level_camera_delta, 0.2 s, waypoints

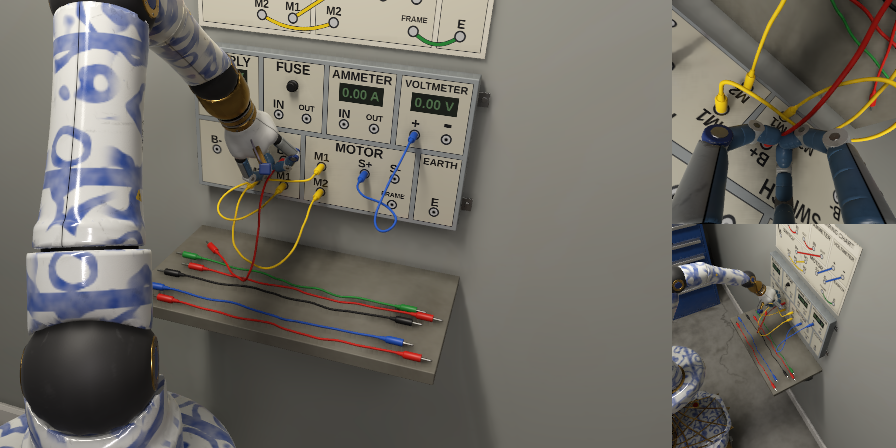R -89 453 1043, 32 80 51, -94 21 25, 0, tips 0 -12 132, 1 2 133, -9 5 132. Base. Camera 1456, 2 47 88, 100 -5 0

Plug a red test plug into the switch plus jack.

R501501505500499500499t500506496i491494493m507496495 B500500500
